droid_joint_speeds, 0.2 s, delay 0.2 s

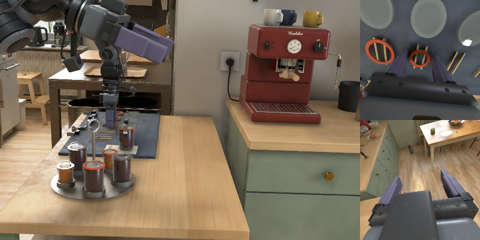R joints -7 22 -6 134 10 -59 16, 526 -291 1228, 93 -9 -36, -10 -100 1, 94. L joints 57 67 -119 65 -30 10 -83, 309 615 829, -1 0 -100, 0 -100 0, 58. Torso joints 607. Base. Camera 544 -961 1302, 3 96 -28, 100 -1 4

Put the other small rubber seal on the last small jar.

[0.00, 0.00, 0.00, 0.00, 0.00, 0.00, 0.00, 0.00, 0.00, 0.00, 0.00, 0.00, 0.00, 0.00, 0.00, 0.72, 0.000, 0.000, 0.000, 0.00]
